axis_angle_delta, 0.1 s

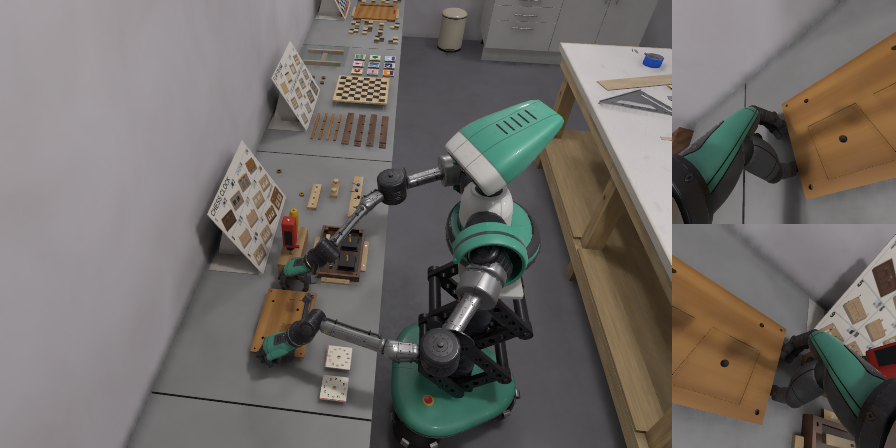R 596 148 899, 1 -1 -100, 99 -11 1, 45, tips 15 17 124, 24 77 126, 7 77 125, -10 40 66, -21 39 60. L 594 412 900, 0 0 -100, -99 -12 0, 45, tips 15 -17 125, 24 -77 126, 6 -77 125, -10 -40 66, -21 -39 60. Base. Camera 334 1166 2155, 9 -73 -68, -99 -13 1

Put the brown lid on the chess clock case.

right position: 0.0 0.7 0.1; rotation: 0.63 -0.76 0.16 0.1; gripper: 4.5; thumb: 0.0 0.0 0.0; ring: 0.0 0.0 0.0; little: 0.0 0.0 0.0
left position: 0.0 -0.7 0.1; gripper: 4.5; thumb: 0.0 0.0 0.0; index: 0.0 0.0 0.0; middle: 0.0 0.0 0.0; ring: 0.0 -0.1 -0.1; little: 0.0 0.0 0.0
base: 0.0 0.0 0.0
